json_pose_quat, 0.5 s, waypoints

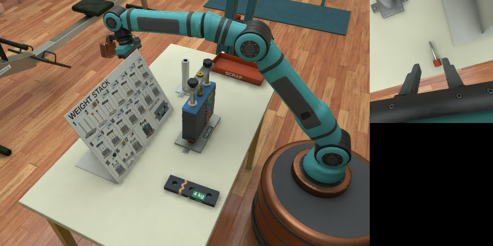R 671 646 110, -27 -18 -95, -57 82 1, 42. Base. Camera -461 942 914, 64 -30 -71, -43 -90 0
{"arm": {"position": [0.671, 0.646, 0.110], "rotation": [0.156, 0.295, -0.941, 0.046], "gripper": 0.042}, "base": [0.000, 0.000, 0.000]}

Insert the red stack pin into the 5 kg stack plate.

{"arm": {"position": [0.677, 0.664, 0.040], "rotation": [0.160, 0.359, -0.917, 0.063]}}
